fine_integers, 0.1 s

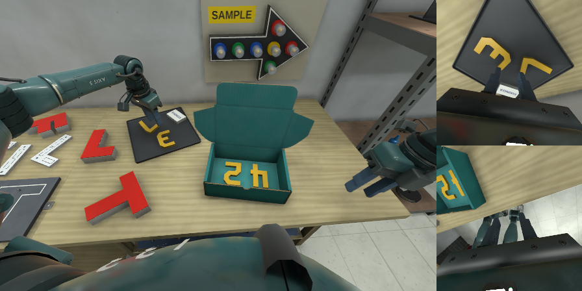R 402 -239 141, -4 26 -97, 13 -96 -26, 40. L 574 394 82, 13 -5 -99, 34 94 0, 36. Base. Head 15 46. Camera 107 21 509, 67 18 -72, 26 -97 0
40222,-23856,14143,-28724,-1886,289,4002,57359,39427,8192,5127,29553,-388,3607,0,0,0,2617,8029

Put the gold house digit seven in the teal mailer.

40240,-23876,14168,-28722,-1882,302,4001,60783,42540,7290,3625,29569,-279,3607,3,-12,0,2599,8024
